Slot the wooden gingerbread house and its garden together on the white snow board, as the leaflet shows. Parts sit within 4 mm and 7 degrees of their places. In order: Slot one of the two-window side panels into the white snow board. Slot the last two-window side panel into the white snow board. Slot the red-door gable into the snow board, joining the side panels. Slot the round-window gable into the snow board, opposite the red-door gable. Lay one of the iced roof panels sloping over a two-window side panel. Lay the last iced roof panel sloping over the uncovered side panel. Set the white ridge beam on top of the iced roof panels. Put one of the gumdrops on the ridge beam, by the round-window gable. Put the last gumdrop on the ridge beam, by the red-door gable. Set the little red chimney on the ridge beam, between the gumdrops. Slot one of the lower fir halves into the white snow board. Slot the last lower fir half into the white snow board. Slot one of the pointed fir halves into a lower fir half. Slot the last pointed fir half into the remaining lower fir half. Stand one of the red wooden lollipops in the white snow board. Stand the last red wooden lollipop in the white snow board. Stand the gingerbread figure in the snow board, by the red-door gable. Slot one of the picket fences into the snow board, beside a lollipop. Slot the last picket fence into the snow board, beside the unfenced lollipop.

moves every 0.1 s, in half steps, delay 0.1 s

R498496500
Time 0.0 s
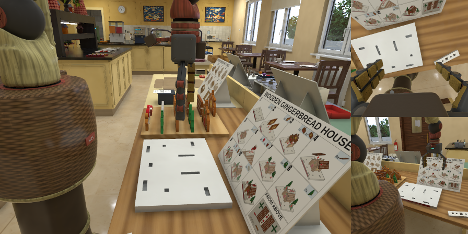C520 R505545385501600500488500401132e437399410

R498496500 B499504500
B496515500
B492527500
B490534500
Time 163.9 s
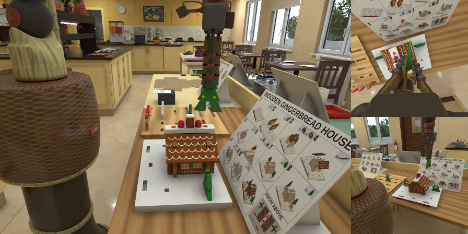C520 R523529398500600500486500401011e440402426

R499556439498474498500
R499570459498482498500
R499576476498490498500
R498578490498494498500
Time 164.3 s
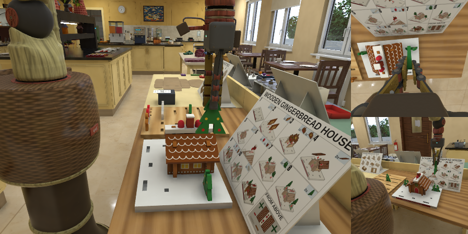C520 R524543384500600501506501400011e447411417

R498576498
R497570503
R497560503
R497542503
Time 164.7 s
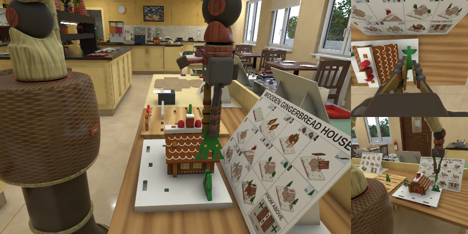C520 R524560382500600500507500400011e454419414

R498520502
R498504502
hold
hold
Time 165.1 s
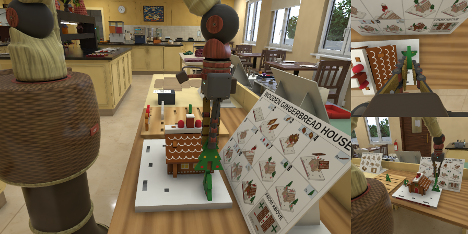C520 R524565382501600500507500400011e455421413

hold
hold
R498498502
R499498504
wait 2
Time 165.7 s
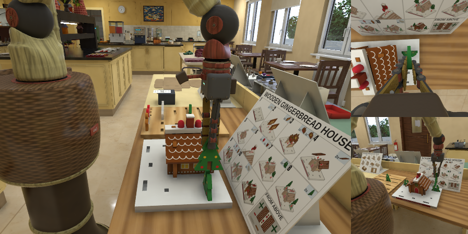C520 R524565383501600500507500400011e455421414

hold
R496500501
R496506501
R496508501
R498508500
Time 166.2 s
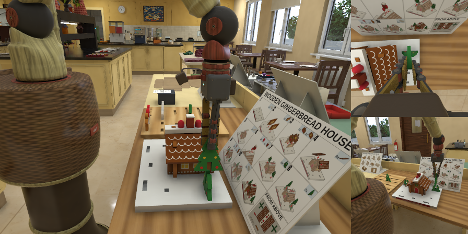C520 R524566383501600500507500400011e455422413

R498508500
R496512501
R496522501
R498534500
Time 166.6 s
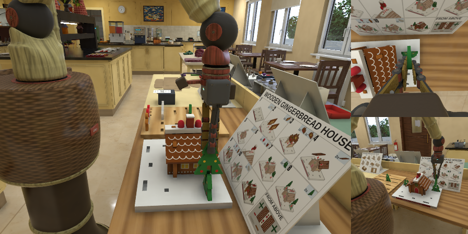C520 R524569383501600500507500400011e457424413

R498542500
R498542502
R498542502
R498536500
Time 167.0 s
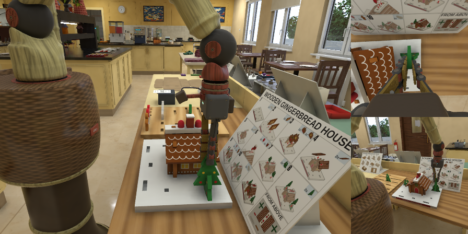C520 R524579383500600500507500400011e461431411

R496522501
hold
hold
R498506502498500500516
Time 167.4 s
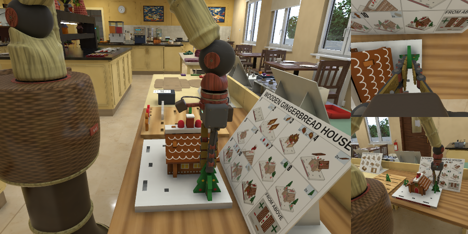C520 R524582383501600500507500400011e462432410

hold
hold
hold
hold
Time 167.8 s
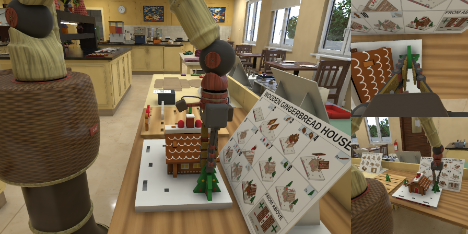C520 R524582383500600499507499400012e462433411

hold
hold
hold
hold
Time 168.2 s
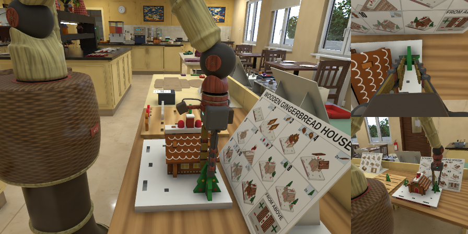C520 R524584383500600499507499400027e462433411

hold
hold
R498464500
R498428502
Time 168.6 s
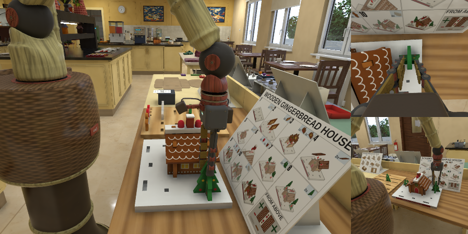C520 R524583383500600499507499400027e461431411

R498400511500502498500
R495394524500506500500
R498398544500514502500
R498412564500520502500
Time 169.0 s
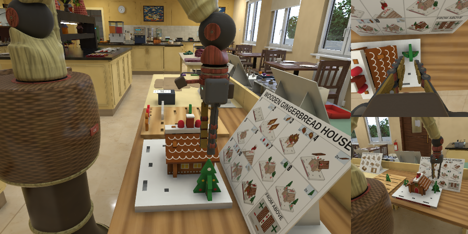C520 R523562386501600499504499400027e452417417

R498434582500528502500
R495454597502532500500
R494474608502536500500
R494488610502538502500
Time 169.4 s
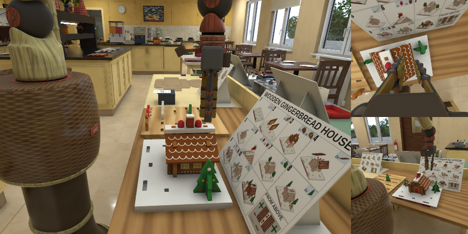C520 R523550404501600499482499402027e447409429

R494500610502536502500
R494504610500536500500
R494504610500538500500
R494502608502538500500
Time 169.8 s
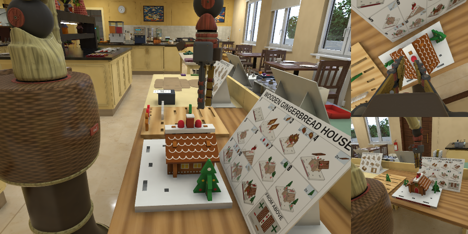C520 R522550429501600498456499410027e446407440

R492502608504536499500
R494502608504536499500
R495502606502536500500
R495504606502536500500
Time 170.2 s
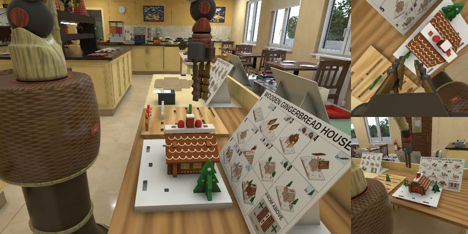C520 R521551453501600499432500426027e446407451

R494504608502538500500
R494504608502538500500
R494502608504536499500
R493502606504536499500
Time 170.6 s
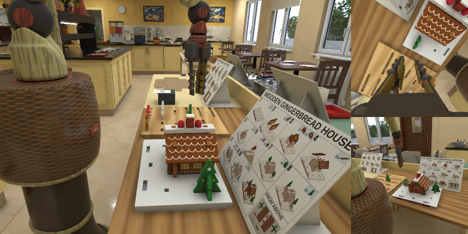C520 R520553477501600498415500448027e447409463

R495502606502536500500
R493504606502536500500
R495506606502536500500
R494514602502536500500
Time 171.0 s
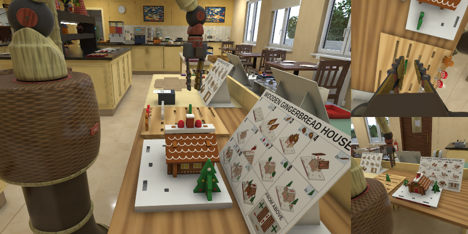C520 R519554501501600499404500474027e448413474

R495536585502530500500
R496558562504522499500
R496570536504512499500
R497568513502506500500
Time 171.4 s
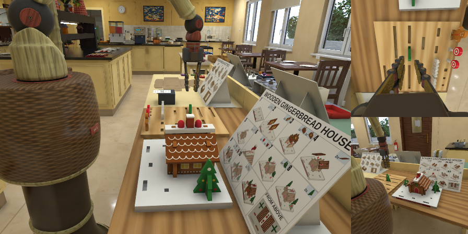C520 R519564518500600499400500494027e453422484

R498540498
R497510497
hold
hold
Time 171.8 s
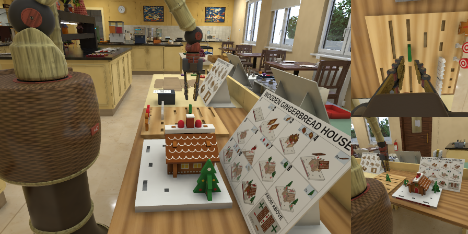C520 R519572519500600499400500495027e455425485

hold
hold
R501498496
hold
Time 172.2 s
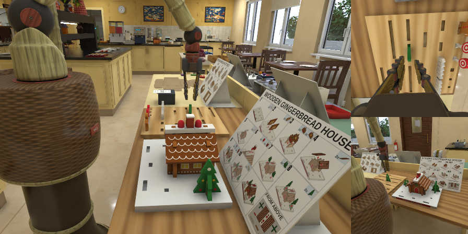C520 R519572519500600500400500495027e455425485

hold
hold
R498516498
R498534498
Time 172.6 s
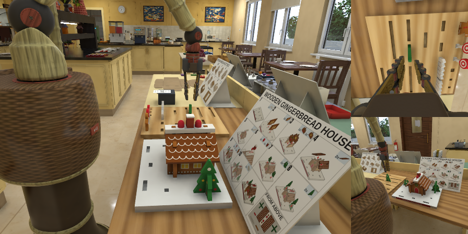C520 R519572519500600500400500495027e456426486

R497544497
R497542497502500498500
R495542497
R495536497
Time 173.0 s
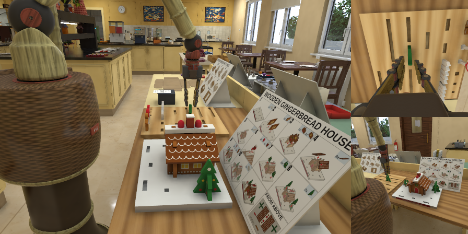C520 R519582519501600500400501495027e459433487

R498520498
hold
hold
R497496497500500500473
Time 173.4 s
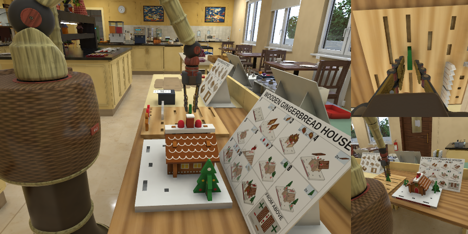C520 R519587519501600500400501495027e460435488

R498496498
hold
hold
hold
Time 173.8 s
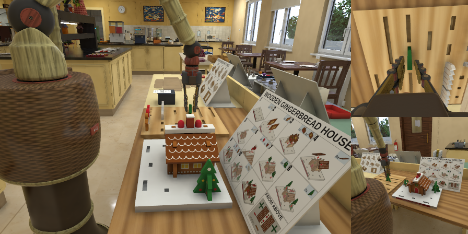C520 R519587519501600500400501495024e460435488

hold
hold
hold
hold
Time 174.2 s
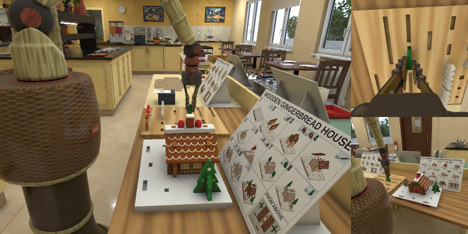C520 R519587519501600500400501495011e460435488

hold
hold
hold
hold
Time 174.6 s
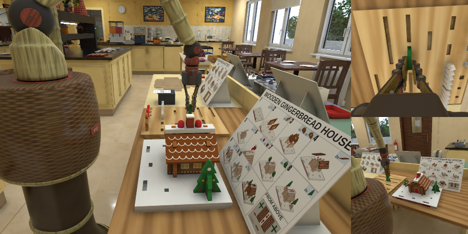C520 R519587519501600500400501495011e460435488

hold
R497494497
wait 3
R498464498
R497430495502498500500
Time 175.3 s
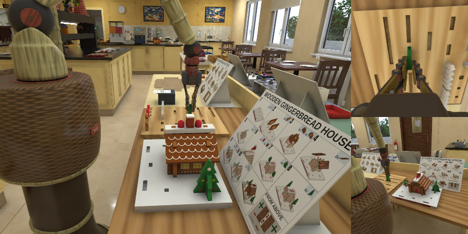C520 R519586519501600500400501495011e459433487

R498412480500486500500
R496418464500474500500
R498436455500468502500
R497458451498466502500
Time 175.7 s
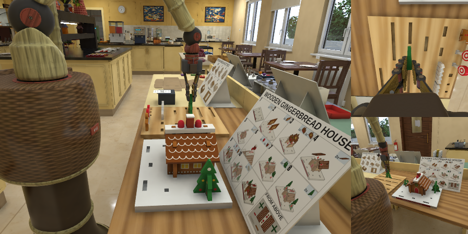C520 R519569514502600501402502482011e453421480

R499474449498464500500
R497480451500464500500
R497480449500464500500
R497480449498464500500
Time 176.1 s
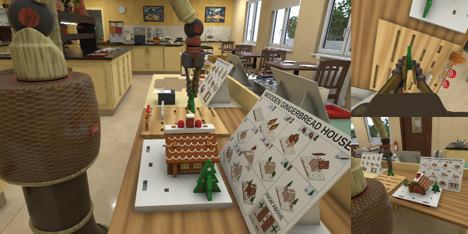C520 R519564503501600501410501456011e451417474

R497480449498464500500
R497482449500466500500
R497480449500466500500
R497480449498464500500
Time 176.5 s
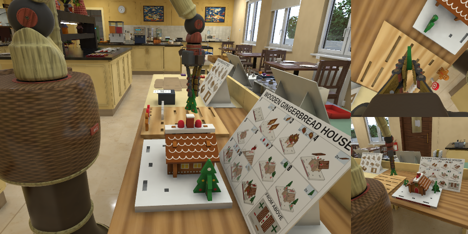C520 R518560492501600501425501434011e449413468

R497480451498464500500
R497482451500464500500
R497482449500464500500
R497482449500466500500
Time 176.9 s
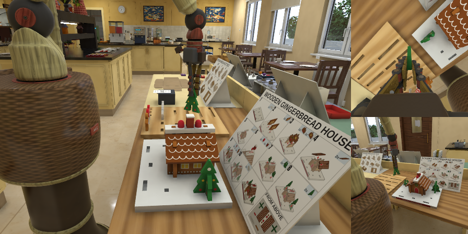C520 R518557483501600501443501418011e448411464

R497480451500466500500
R497482449498464500500
R497482449498464500500
R497482451500464500500
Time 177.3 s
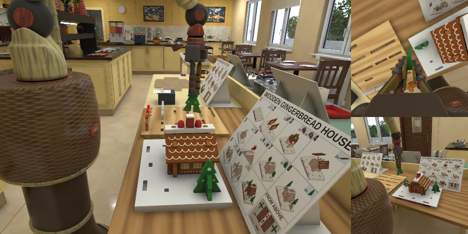C520 R518554470500600501471501404011e446408457

R497484451500466498500
R497494451500466498500
R496514456498468500500
R497532460498472500500
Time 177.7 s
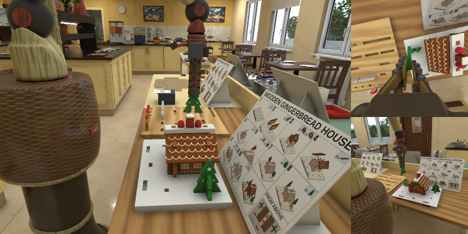C520 R518552460501600501497501400011e445407452

R499548476500484500500
R498554490500494500500
R495540497
R496520499
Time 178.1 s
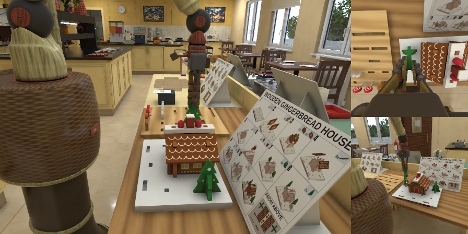C520 R518563456499600500508500400011e451413451

R496504499
hold
hold
hold
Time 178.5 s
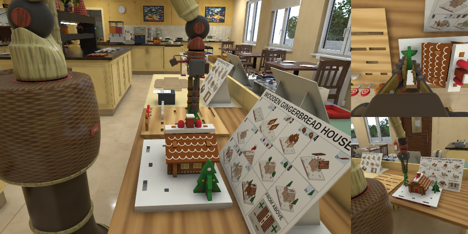C520 R518565456500600500508500400011e452414451

hold
hold
R500502500502500498500
R500506500
